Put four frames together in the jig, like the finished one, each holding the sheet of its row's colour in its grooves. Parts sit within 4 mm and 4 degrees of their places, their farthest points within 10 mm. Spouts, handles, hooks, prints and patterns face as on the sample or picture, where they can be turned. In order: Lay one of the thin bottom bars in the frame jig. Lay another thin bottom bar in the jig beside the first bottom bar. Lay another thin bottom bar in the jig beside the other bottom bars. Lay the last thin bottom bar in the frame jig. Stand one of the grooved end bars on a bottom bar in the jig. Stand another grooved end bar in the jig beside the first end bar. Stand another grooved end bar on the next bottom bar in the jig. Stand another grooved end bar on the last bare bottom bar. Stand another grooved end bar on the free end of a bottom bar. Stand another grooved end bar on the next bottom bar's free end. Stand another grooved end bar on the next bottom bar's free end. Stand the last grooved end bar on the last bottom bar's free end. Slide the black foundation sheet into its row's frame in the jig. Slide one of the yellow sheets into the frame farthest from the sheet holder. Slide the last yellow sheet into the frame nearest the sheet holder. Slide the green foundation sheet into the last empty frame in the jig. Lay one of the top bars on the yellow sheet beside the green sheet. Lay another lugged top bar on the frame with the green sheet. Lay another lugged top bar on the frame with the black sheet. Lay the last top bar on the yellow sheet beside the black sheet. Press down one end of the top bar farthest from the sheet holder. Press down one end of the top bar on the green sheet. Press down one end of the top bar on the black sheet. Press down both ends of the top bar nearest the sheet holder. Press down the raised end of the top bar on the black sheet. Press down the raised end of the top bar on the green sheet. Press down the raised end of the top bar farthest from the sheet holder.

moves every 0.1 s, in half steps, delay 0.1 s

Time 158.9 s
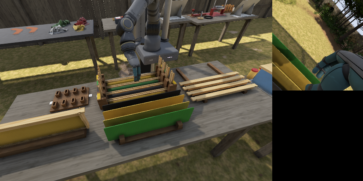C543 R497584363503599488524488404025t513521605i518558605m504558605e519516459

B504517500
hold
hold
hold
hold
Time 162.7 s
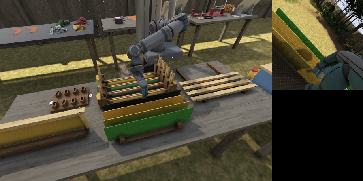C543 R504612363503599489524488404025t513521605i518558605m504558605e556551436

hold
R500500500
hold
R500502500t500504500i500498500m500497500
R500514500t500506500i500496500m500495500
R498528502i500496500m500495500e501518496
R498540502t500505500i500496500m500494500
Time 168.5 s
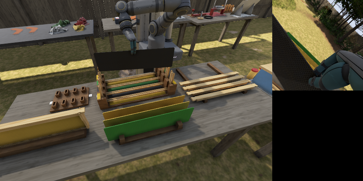C543 R492574407508599487523485404000t513534605i516546605m503543605e556530448

R498502500502480498500
R498502500502478498500e471482504
R498502500502478498500
R498502500502480498500e471476510
R498502500502478498500
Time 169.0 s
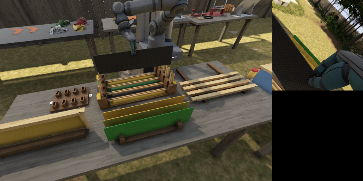C543 R492575408511599490536487408000t513534605i516546605m503543605e552528448

R498502500502480498500e471480512
R498500500502484500500
hold
hold
hold
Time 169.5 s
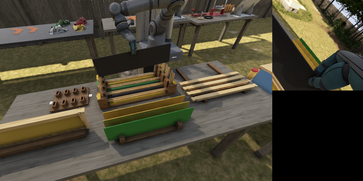C543 R492575408512599492545488412000t513534605i516546605m503543605e547525450

hold
hold
hold
hold
R500502500
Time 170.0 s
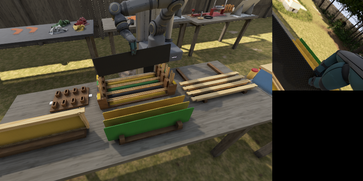C543 R492575408512599492546488412000t513534605i516546605m503543605e547524450

R500506498
R498508498500502500500
R498508498
R498508500
R498510500
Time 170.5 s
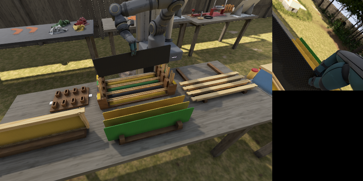C543 R492576407512599492545488412000t513534605i516546605m503543605e547525450

R498522500
R498534500
R496536499
R497532497
R497534497
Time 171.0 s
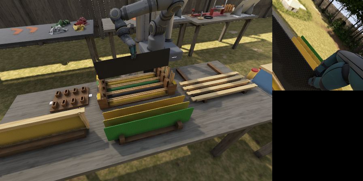C543 R491582407512599492545488411000t513534605i516546605m503543605e546525449

R500536500
R504532501499500504500
R510522502498500508500
hold
hold
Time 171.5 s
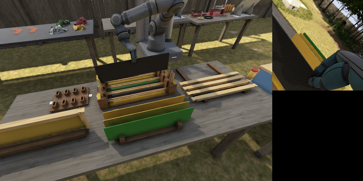C543 R492588408510599492545488411000t513534605i516546605m503543605e546527448

hold
hold
R500516500e502510490
R500536500500500502500
R502560498
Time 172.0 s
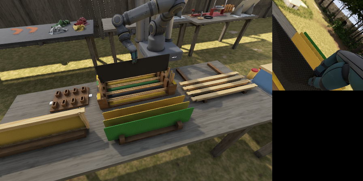C543 R492589408508599491545489412000t513534605i516546605m503543605e548527448

R502578498499500504500
R502586500e493528474
R502590500e490532471
R502582500500500502500e490532473
R502572500e489528477
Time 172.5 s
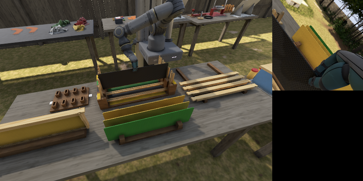C543 R492605408507599491545489412000t513534605i516546605m503543605e547532443

R502556500e491522484
R500540500e492518488
R500524500
hold
hold
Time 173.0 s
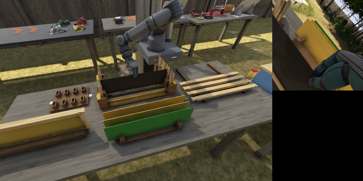C543 R493614408506599491545489412000t513534605i516546605m503543605e545536440

hold
Rt501508497i500495498m500497498
Rt500503499i500498499m500499499
Rt500499500i500501500m500501500
Rt500499500i500502500m500501500
Rt500498500i500502500m500502500
Rt500498500i500503500m500503500
Rt500494500i500505500m500507500
Rt500490500i500510500m500512500
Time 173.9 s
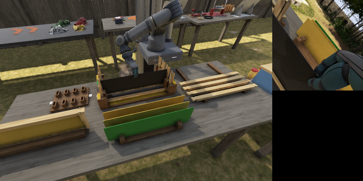C543 R493615408506599491545489412004t513531605i517549605m503546605e545536440

Rt500490500i501508500
hold
hold
hold
hold
hold
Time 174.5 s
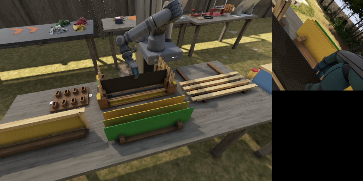C543 R493615408506599491545489412024t513521605i517558605m503557605e545536440

R500496498
R500480500
R501460496
R506440475500504500500
R514434448500506500500
R521452413500512500500e532494511
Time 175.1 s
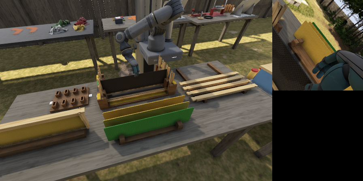C543 R493608406506599491545489411024t513521605i517558605m503557605e546534442

R530478384498514500500e531514497
R534502366498516502500e528530486
R537516359498516502500e521538480
R538524357498518502500e515542479
R538528357498518500500e508548475
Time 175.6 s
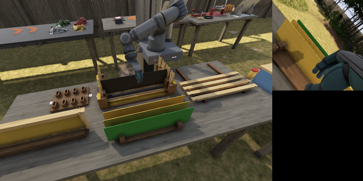C543 R499605383504599490536489407024t513521605i517558605m503557605e551536441

R537530361498518500500e500552473
R535530368498516500500e496554472
R530526392496514499500
R522522419
R513514450498506500500
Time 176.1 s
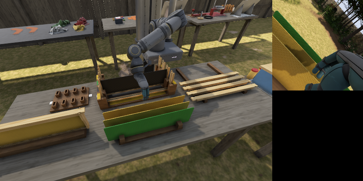C543 R505611357503599489526489404024t513521605i517558605m503557605e551546436

R506508475
hold
hold
hold
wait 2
R498500500
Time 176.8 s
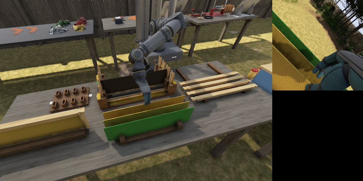C543 R506612353503599489524488404024t513521605i517558605m503557605e550549435

hold
hold
R498498500
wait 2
R500514498t500507500i500495500m501495500
R501530496
R501542496i500495500m500495500
R501542496t500506500i500495500m500494500
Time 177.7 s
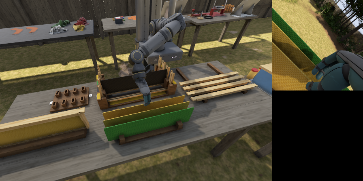C543 R506615352503599489524488404015t513526605i517554605m504553605e550550434

R500530498t499505500i500495500m500495500
Rt499505500i500495500m500494500
Rt500506500i500494500m500494500
Rt500506500i500494500m500494500
Ri500494500
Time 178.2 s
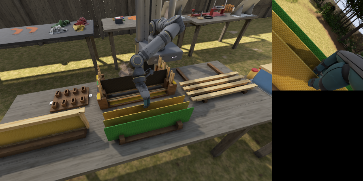C543 R506619352503599489524488404001t513533605i518547606m503546606e549552433

Rt500505498i500498499m500498499
Rt501509496i500496497m500497497
Rt501513495i500495497m500496497
Rt501512495
Ri499493498m501495498
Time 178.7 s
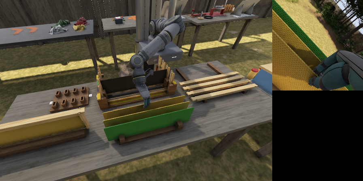C543 R506620352503599489524488404000t513534605i518545605m503545606e549552433

hold
Ri499493497
hold
R500498500
hold
hold
Rt502511496
hold
Rt503511496
hold
hold
Rt502511496
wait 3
R500484500
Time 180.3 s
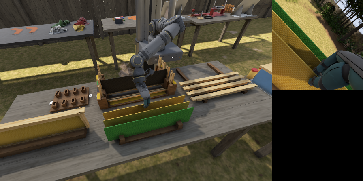C543 R506619352503599489524488404000t513534604i518545605m504545606e549552433

R500464500e507490506
R500434500
R498410502
R494386509
R487370520498500500500e503444525
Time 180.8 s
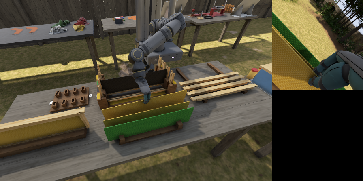C543 R506609352503599489524488404000t513534604i518545605m504545606e550549435

R475366538498500498500e500440529
R465372556e497440532
R456388576e494438536
R449404593500500498500e494440538
R445424611501500496500e493442539
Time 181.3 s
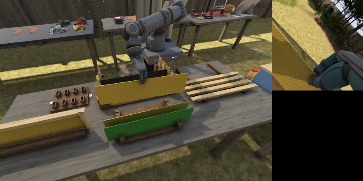C543 R501585361504599488524487404000t514534604i518545605m504544605e550537440

R443440620e493446539
R445456629501500496500e493450541
R448468634e493454539
R455480640500500498500e495458540
R460486643500500498500e495462540
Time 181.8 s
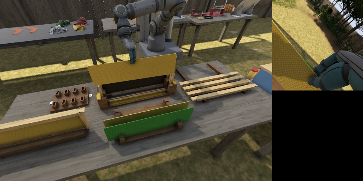C543 R490574386506599487524486404000t514534604i518545605m504544605e549527448

R468492645501500496500e494466538
R474494646e494470536
R480496645501498496500e495474534
R484496646e494476529
R491498641500498498500e494480525
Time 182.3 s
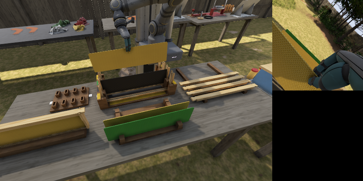C543 R484572414508599487523485404000t514534604i518545605m504544605e548520456

R497500635500500498500e493484521
R501508607e493488515
R504512577e492494508
R503512544
hold
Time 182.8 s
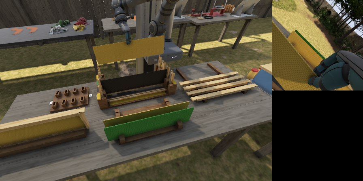C543 R484573437509599486523484404000t514534604i518545605m504544605e547516460

hold
hold
hold
hold
hold
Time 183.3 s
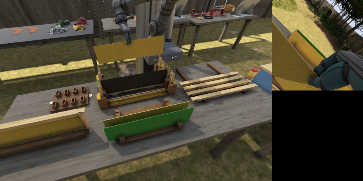C543 R484574438509599487523485404000t514534604i518545605m504544605e547516460

R498500498
hold
hold
hold
hold
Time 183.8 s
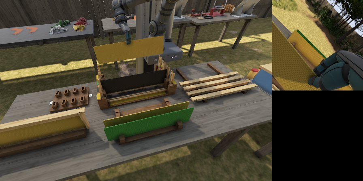C543 R484574438509599487523485404000t514534604i518545605m504544605e546516460

hold
hold
R498504498502496500500
R498508498504492501500
R497510497503488503500
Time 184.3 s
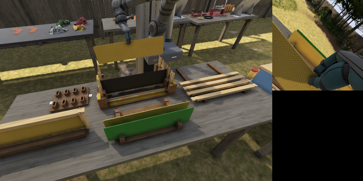C543 R484575438509599487524485404000t514534604i518545605m504544605e546516460

R497512497505488503500
R497512497505488503500
R497514497505488503500
R498524498
R498536500
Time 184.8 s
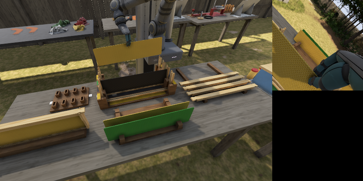C543 R483577438508599491532489406000t514534604i518545605m504544605e544515461

R498540500
R496538499
R498538498
R500538498
R504532499499500504500
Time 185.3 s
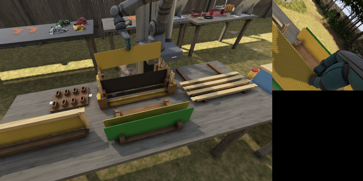C543 R483585438508599492534490406000t514534604i518545605m504544605e541515461

R508520502498500508500
R508510502
R506504501499500506500
hold
hold
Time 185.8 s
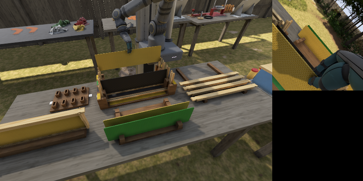C543 R484589438504599491534490407000t514534604i518545605m504544605e542515461

hold
R500516498e497504493
R502534498500500502500e490504492
R502558498e480506489
R502576498499500504500e470506487
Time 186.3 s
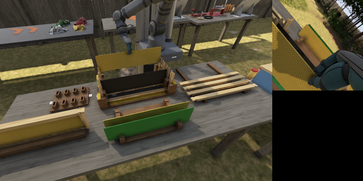C543 R484592438503599490534490407000t514534604i518545605m504544605e542516460

R502586500e463508484
R502588500499500504500e458514476
R502584500
R502576498
R502562498
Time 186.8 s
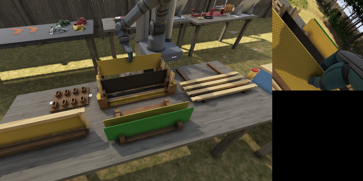C543 R484607438501599489534490407000t515535604i518545605m504544605e535517457

R502548500
R502532500
Rt500510496
Rt499510496i500495498
Rt498510496
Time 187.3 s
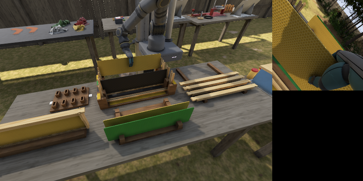C543 R484614438501599489534490407000t515536604i518546605m504545605e530520453

hold
Rt498509497i499494498
Rm500496499
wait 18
R500494500
R500482500
R500472500
R500466500t501509497
